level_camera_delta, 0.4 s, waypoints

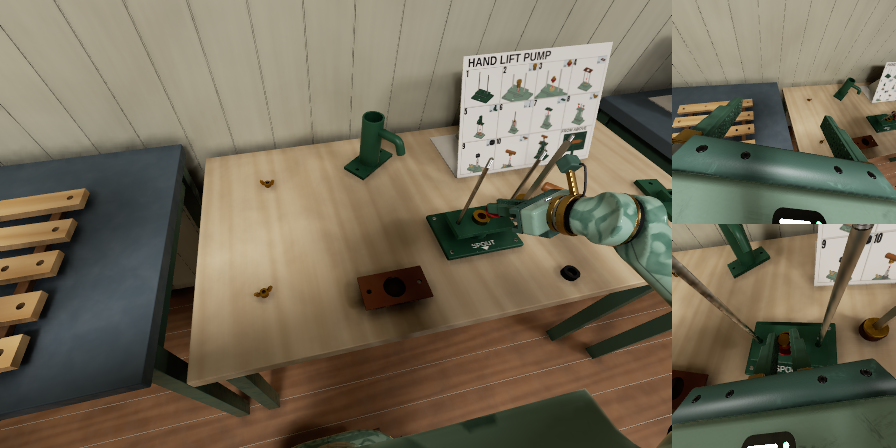R 341 469 413, -35 63 69, 89 0 46, 17. L -430 74 112, 4 45 89, 99 9 -10, 110. Base. Head -12 52. Camera 583, 0 79 62, 100 0 0

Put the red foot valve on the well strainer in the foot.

R493503512500500500483 L500500500 B500500500
